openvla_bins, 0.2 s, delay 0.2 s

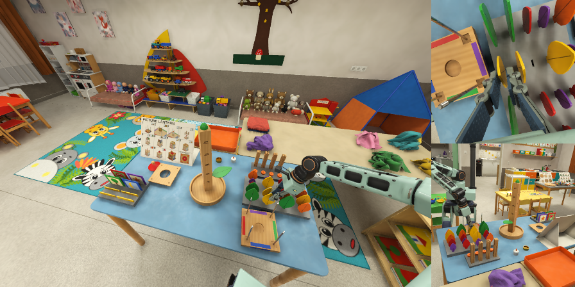R 294 269 736, -30 68 67, 23 -63 74, 14. Base. Camera 793, 0 -77 -64

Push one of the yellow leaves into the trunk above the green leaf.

128 129 128 128 128 128 26 128 128 128
